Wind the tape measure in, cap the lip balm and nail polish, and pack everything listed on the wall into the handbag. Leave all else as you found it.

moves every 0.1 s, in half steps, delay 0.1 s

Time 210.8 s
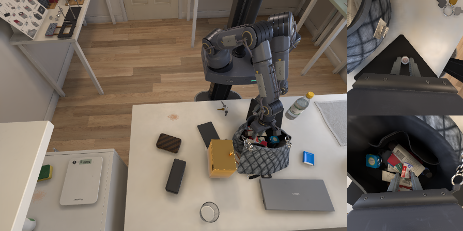C558 R609731367505599487408500462030e580620426 L621749411476597490463500593021e609623442

R491394518e478444549 L499494502
R472412551503500502500 L499472502
R452452588507500504500 L500444500500504500500
R443490608508500502500 L494414490500516500500e513448557
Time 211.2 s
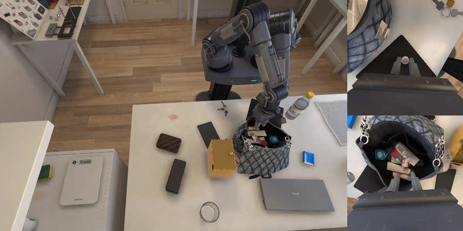C558 R604715377504599489408499461030e574607438 L621744411476597491464500593021e611619446

R439514615508500502500 L488394477500534500500e510448564
R440534613507500504500 L480390463500556500500e512462549
R442544610507500504500 L478398452500574500500e517478522
R445552604507500504500 L477418444500584500500e517494491
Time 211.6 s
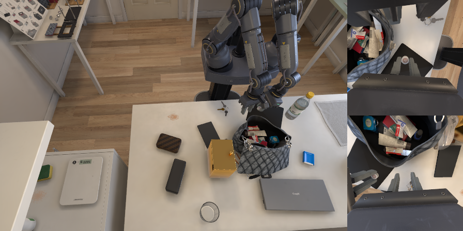C558 R591721400502600494408500461030e567601447 L617722404474597500500500600021e614610456

R445556604508500502500 L477442442500588500500
R446558603508500502500 L475470443500588500500
R450554591505500503500 L474490445500584500500
R459544576505500503500 L476496446500582500500
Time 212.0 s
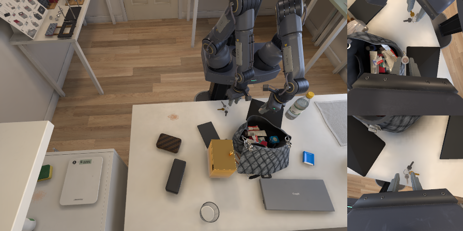C558 R580733421500600498408500461030e567601447 L612714392480597515559500581021e616614447

R473530554 L479498453500574500500
R486514527 L484500465499554502500
R496504511 L488500477499536502500
L494498490500518500500
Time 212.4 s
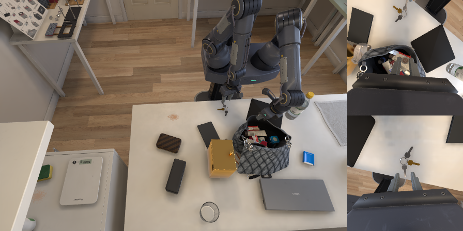C558 R577737428500600500408500461030e568602445 L608714383488597522587500549021e616620439

L498498499500506500500
hold
hold
hold
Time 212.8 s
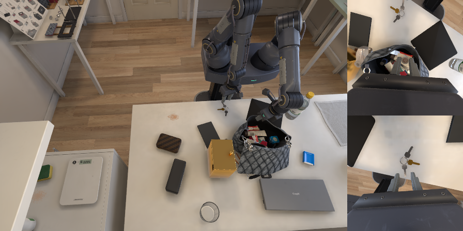C558 R577737428500600500408500461030e568602445 L608714383488597523589500546021e616620439

hold
hold
R502500501
hold
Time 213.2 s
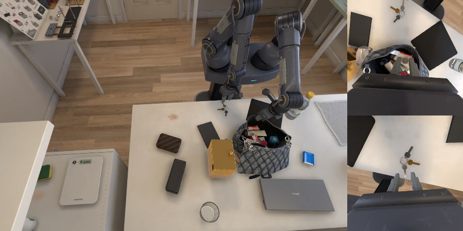C558 R577737428500600500408500461030e568602444 L608714383488597523588500547021e616620439

hold
hold
hold
hold
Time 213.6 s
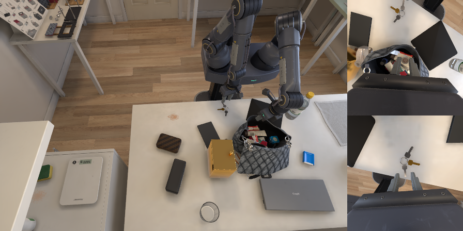C558 R577737428500600500408500461030e568602444 L608714383488597523588500547021e616620439

hold
hold
hold
hold
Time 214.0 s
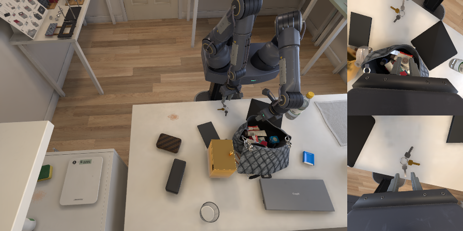C558 R577737428500600500408500461030e568602444 L608714383488597523588500547021e616620439

hold
hold
hold
hold
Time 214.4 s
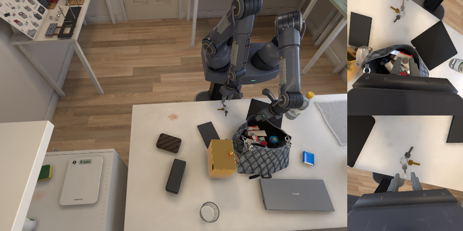C558 R577737428500600500408500461030e568602444 L608714383488597523588500547021e616620439

hold
hold
hold
hold
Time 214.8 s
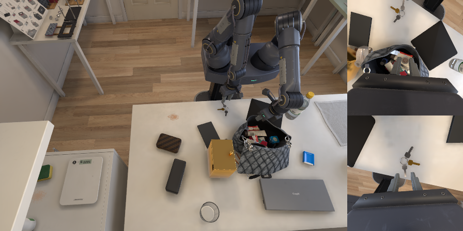C558 R577737428500600500408500461030e568602444 L608714383488597523588500547021e616620439

hold
hold
hold
hold
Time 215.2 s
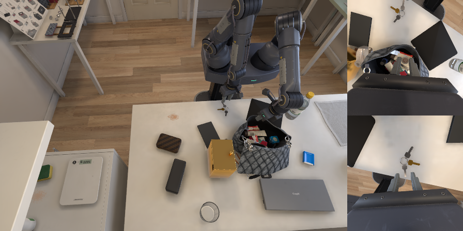C558 R577737428500600500408500461030e568602444 L608714383488597523588500547021e616620439

hold
hold
hold
hold
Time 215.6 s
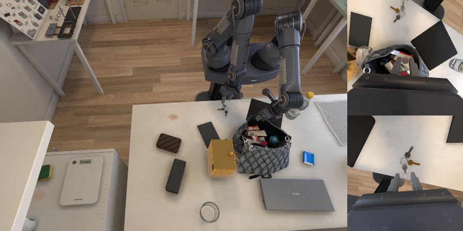C558 R577737428500600500408500461030e568602444 L608714383488597523588500547021e616620439

hold
hold
hold
hold
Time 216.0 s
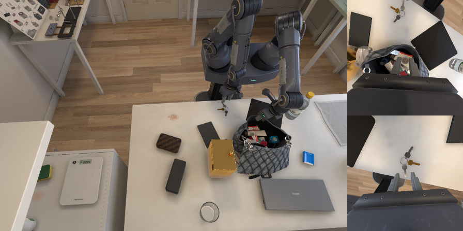C558 R577737428500600500408500461030e568602444 L608714383488597523588500547021e616620439

hold
hold
hold
hold
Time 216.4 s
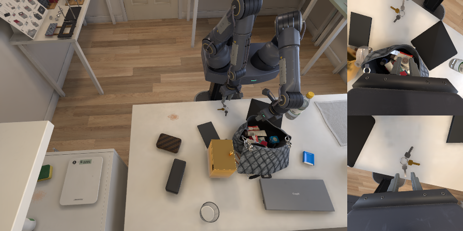C558 R577737428500600500408500461030e568602444 L608714383488597523588500547021e616620439

hold
hold
hold
hold
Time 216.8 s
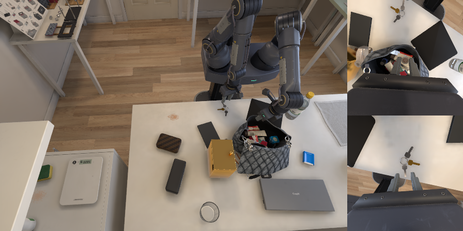C558 R577737428500600500408500461030e568602444 L608714383488597523588500547021e616620439

hold
hold
hold
hold
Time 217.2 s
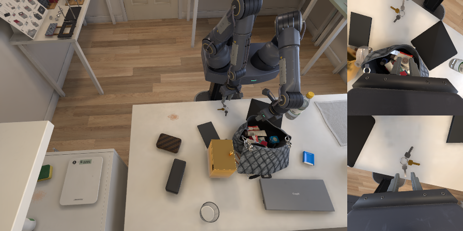C558 R577737428500600500408500461030e568602444 L608714383488597523588500547021e616620439

hold
hold
hold
hold
